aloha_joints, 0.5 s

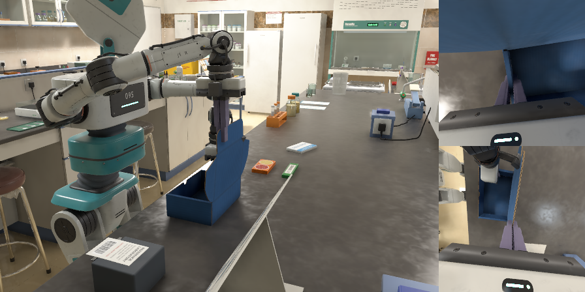R joints 115 20 -96 61 108 -102 -46, 558 -147 257, 4 0 -100, 100 -4 4, 2. L joints 92 15 -100 85 93 -81 68, 476 31 18, 0 0 -100, -3 -100 0, 9. Torso joints 388. Base. Camera 938 -1097 544, -36 89 -29, 93 38 0
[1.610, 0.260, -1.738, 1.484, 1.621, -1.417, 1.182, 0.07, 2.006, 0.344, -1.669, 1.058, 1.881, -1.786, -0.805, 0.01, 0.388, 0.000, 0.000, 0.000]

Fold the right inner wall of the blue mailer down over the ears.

[1.605, 0.257, -1.740, 1.475, 1.623, -1.418, 1.174, 0.00, 2.043, 0.498, -1.735, 1.445, 1.645, -1.469, -0.596, 0.00, 0.387, 0.000, 0.000, 0.000]
